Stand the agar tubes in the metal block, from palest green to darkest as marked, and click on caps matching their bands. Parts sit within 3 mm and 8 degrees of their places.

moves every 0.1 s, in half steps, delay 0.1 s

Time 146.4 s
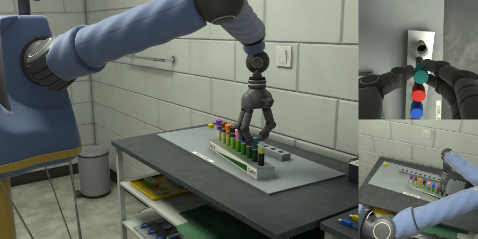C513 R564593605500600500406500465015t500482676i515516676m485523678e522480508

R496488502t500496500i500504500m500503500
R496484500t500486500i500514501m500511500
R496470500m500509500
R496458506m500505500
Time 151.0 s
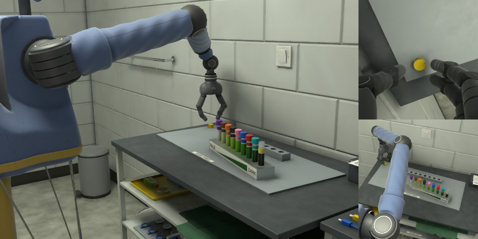C513 R536608768500600500400500494042t500467677i515531678m485532678e510492664

R497510499t500506500i500495500m500495500
R499524498
R499532498t500506500m500495500
R497528499t500506500i500495500m500495500
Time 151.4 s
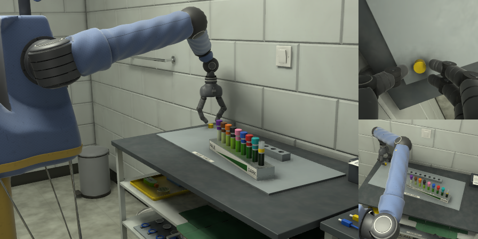C513 R536612768500600500400500494033t500472677i515527678m485528678e511494664

R496520500t500506500i500495500m500495500
R496512500t500506500m500495500
R497506499t500506500i500495500m500495500
Rt500506500i500495500m500495500
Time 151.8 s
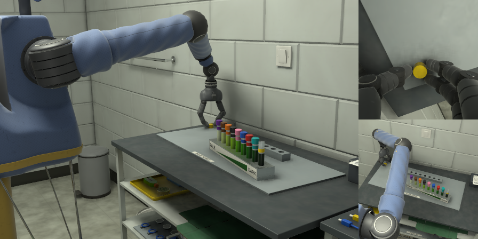C513 R536617768500600500400500494021t500479677i515522678m485523678e511498665

Rt500506500m500495500
Rt500504498i500498499m500497499
Rt500512495i500492497m500491497
Rt500519491i500486495m500485494
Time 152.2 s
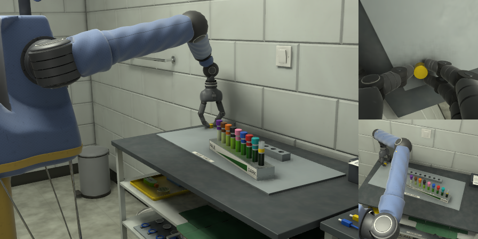C513 R536617768500600500400500494016t500482677i515520678m485521679e511498665

R498490501t500521490i500485494m500483493
R498478501i500484494m500482493
R496462500
R497452495
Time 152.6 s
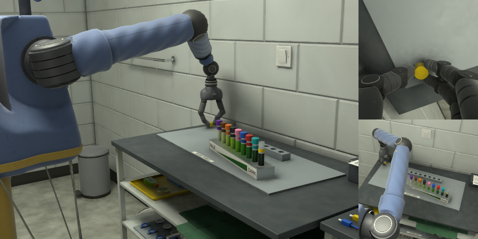C513 R536614768500600500400500494013t500484676i515519677m485520678e511497664

R502450470
R507454443500496500500
R513462415500494500500e544458424
R516468400498496501500e547462413
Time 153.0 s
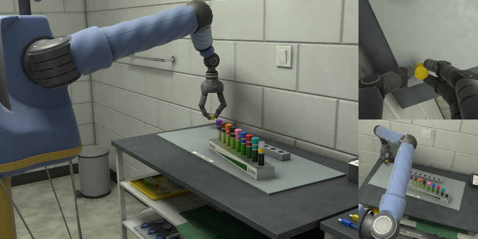C513 R538604760501600501400501492013t500484676i515519677m485520678e515489656

R515470393499496503500e548468406
R515472393499494503500
R515474393498494501500
R516472395498496501500
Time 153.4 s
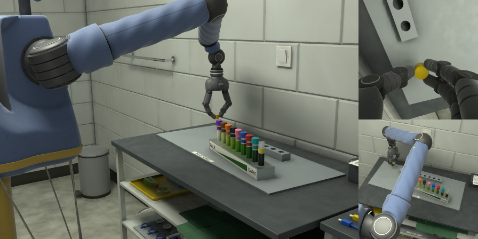C513 R542598736501600501401501488013t500484676i515519677m485520678e526480634

R516472395498496501500e527476408
R517470392498496501500e523474405
R515470393498496501500e519478405
R515472393496494502500e514480405
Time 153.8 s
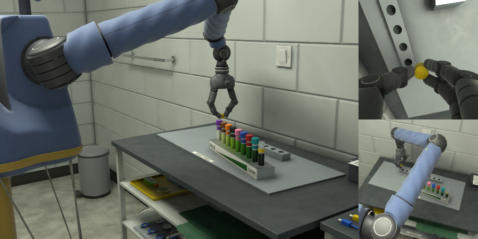C513 R546592713501600501401501485013t500484676i515519677m485520678e533473611

R516474395496494502500e512484404
R518470394498496501500e509486403
R518470394498496501500e505488401
R516470395498496501500e500488403
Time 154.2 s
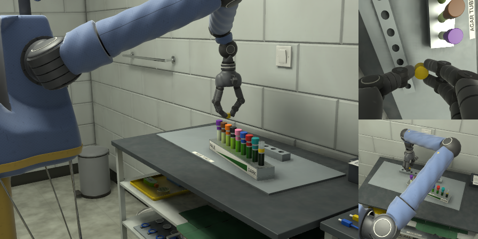C513 R550587690501600501402501481013t500484676i515519677m485520678e535468588

R514472396498494501500e496490405
R514472396498494501500e494492404
R516474395498496501500e491496403
R518478394498496501500e489500404
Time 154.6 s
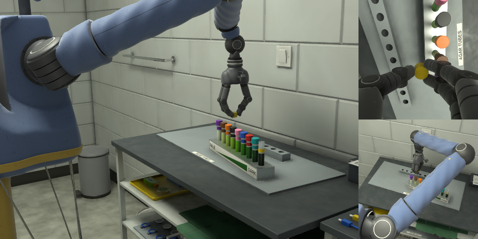C513 R554581666501600501403501477013t500484676i515519677m485520678e534465565

R516482395498496501500e487506404
R515488393498496501500e485512404
R516494391498496501500e481514406
R515496393498494501500e479516407
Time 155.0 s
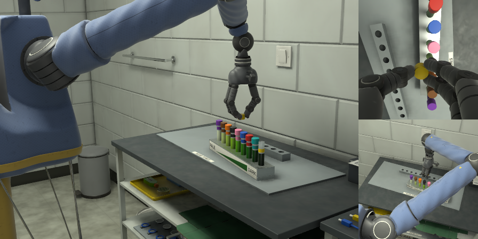C513 R558579643500600501403500474013t500484676i515519677m485520678e531466542

R515498393e479522410
R517496392497496499500e474524410
R515498393497494499500t500519492m500481493e471526414
R515498393497494499500e471530416
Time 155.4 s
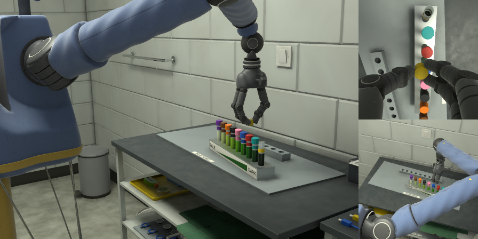C513 R563578619500600501405501470013t500484676i515519677m485520678e525470521

R515502402498496501500e472532424
R513506412498496501500e475534434
R510510436497496499500e483528455
R505510461e491520473
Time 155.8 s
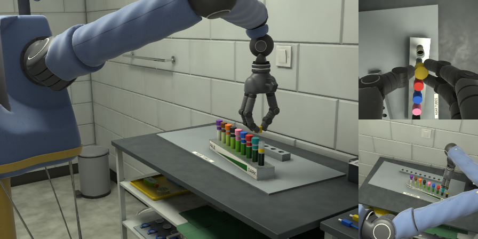C513 R566580598500600501406500467013t500484676i515518677m485520678e518476503

R501506484e497510490
hold
hold
hold
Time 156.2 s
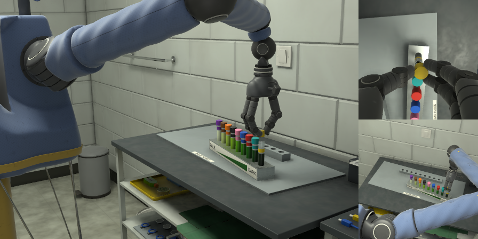C513 R567582595500600500406500466013t500484676i515518677m485520678e517479500

hold
hold
R496496502
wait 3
R501506502
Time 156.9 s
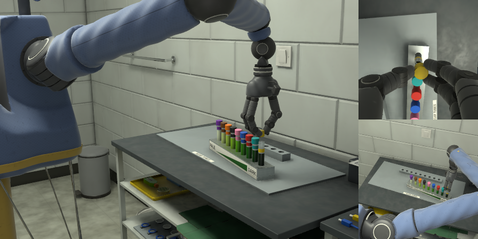C513 R567581595500600500406500466013t500484676i515518677m485520678e517479500

R505516504
R504520503
R500518500
R497516499
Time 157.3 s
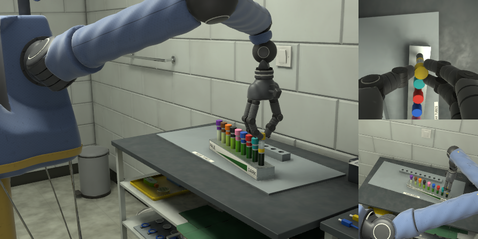C513 R568585595500600500406500466013t500484676i515518677m485520678e518480501

R496514500
R496508502
hold
hold
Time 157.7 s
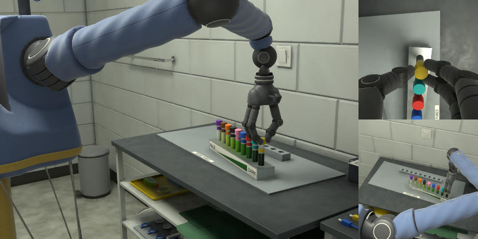C513 R568588595500600500406500466013t500484676i515518677m485520678e519481501

hold
R496510500
R496522500
R498522501
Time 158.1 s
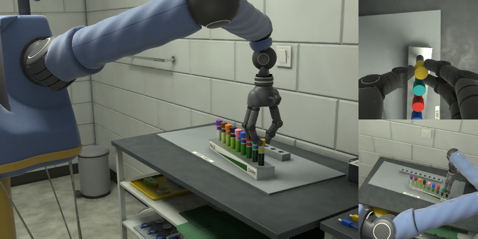C513 R568590595500600500406500466013t500484676i515518677m485520678e519482501

R498520501e503506501
R497520499
Rt500520491i500488496m500483494
hold
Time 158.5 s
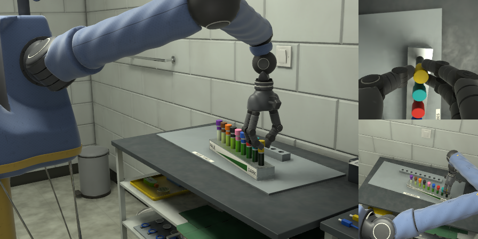C513 R568593595500600500406500466012t500484676i515514676m485521678e519482502

Ri500492497m500481492
Rt500516493i500493498m500485495
R498498501t500505498i500498499m500495498
R498494501t500499500i500501500m500501500
R497490499t500498500i500502500m500502500
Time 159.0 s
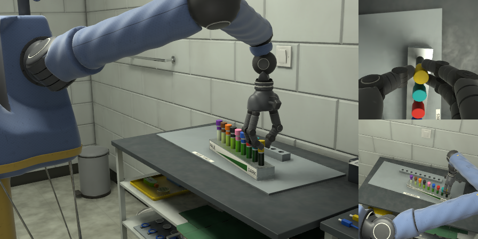C513 R568593595500600500406500466012t500483676i515515676m485521678e519482502

R496488500t500497500i500503500m500503500
R496486502t500496500i500504500m500503500
R496484502t500485500i500515501m500511499
R498472501t500479500i500522501m500518499
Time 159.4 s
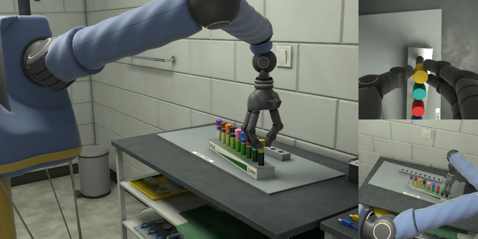C513 R568592595500600500406500466019t500480676i515518676m485525679e519482501

R496456500t500474500i500527502m500523500
R487440496i500519501m500515500
R474432489t500490500e480484479
R459436481e474484471
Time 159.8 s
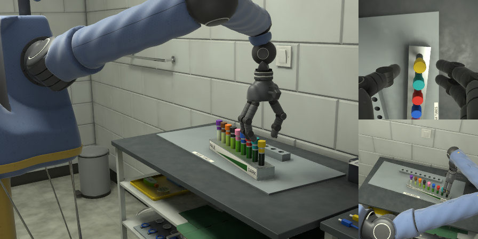C513 R567583595500600500406500466069t500454677i515544678m485546678e517480500

R448446477e470482468
R444452475e464470469
R444456475e459464469
R444460475e459470469
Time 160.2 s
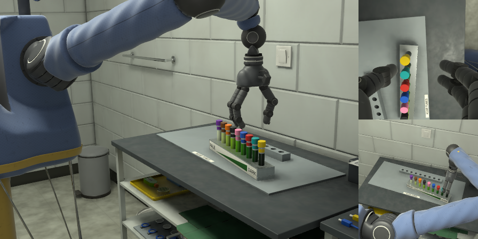C513 R557571589501600500406501466075t500451677i515548678m485548678e510475492

R456470480e469480475
R470478486e480488483
R486488494e490490494
hold
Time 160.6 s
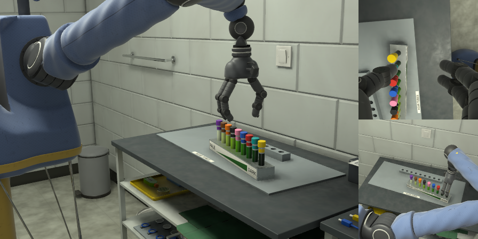C513 R548565585501600500406501466075t500451677i515548678m485548678e503470487

hold
hold
hold
hold
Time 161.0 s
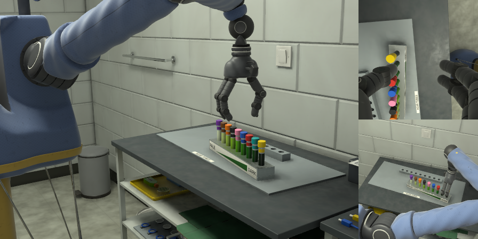C513 R548565585500600500406500466075t500451677i515548678m485548678e502468487

hold
hold
hold
hold
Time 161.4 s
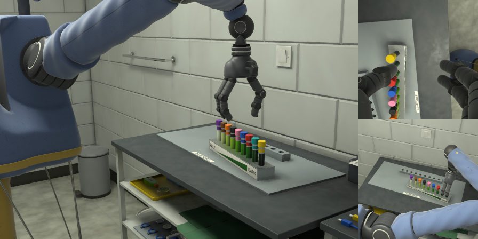C513 R548565585500600500406500466075t500451677i515548678m485548678e502468487

hold
hold
hold
hold
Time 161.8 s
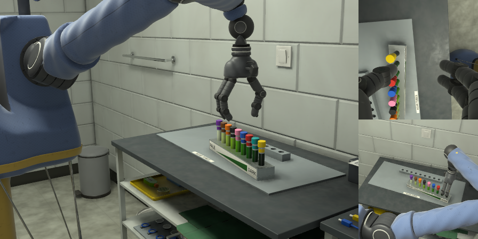C513 R548565585500600500406500466075t500451677i515548678m485548678e502468487

done
